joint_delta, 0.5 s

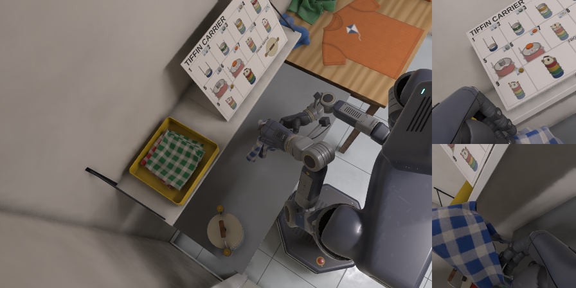R joints -24 -13 33 89 95 -74 0, 365 -56 282, -20 98 4, 96 20 -21, 20, tips 15 29 125, 24 65 125, 6 65 125, -10 40 66, -22 39 59. L joints -29 24 -22 132 -30 -104 33, 399 6 465, 37 -16 -91, -93 0 -38, 0, tips 15 -37 125, 24 -49 125, 3 -47 124, -11 -43 56, -22 -42 51. Torso joints 794. Base. Camera 206 372 1484, 29 -21 -93, -82 -56 -13

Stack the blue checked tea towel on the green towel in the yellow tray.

R499497496503502505501481t500511500i500490500m500490500r500500500l500500499 Lt503477490i496511495m502508495r500500500l500500500 B500500500
